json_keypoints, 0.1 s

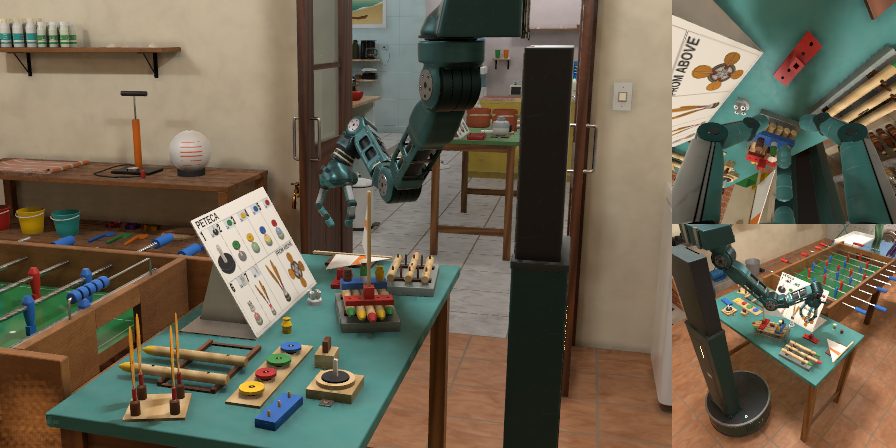R 403 -326 184, -14 20 -97, -96 -27 9, 43, tips 0 -30 152, 26 15 152, -26 15 153. Base. Camera -168 1637 668, 28 -93 -23, -96 -29 -1
{"arm": {"points": [419.6, -349.8, 300.8, 432.9, -317.9, 181.7, 372.4, -334.7, 187.1], "thumb": [0.0, -30.0, 152.5], "index": [25.8, 14.9, 152.2], "middle": [-25.7, 14.8, 152.6]}, "base": [0.0, 0.0, 0.000]}

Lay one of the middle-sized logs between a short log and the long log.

{"arm": {"points": [461.7, -321.0, 319.0, 471.9, -281.9, 201.6, 412.1, -302.4, 206.7], "thumb": [0.0, -30.7, 152.3], "index": [25.4, 15.4, 152.3], "middle": [-25.3, 15.2, 152.7]}}
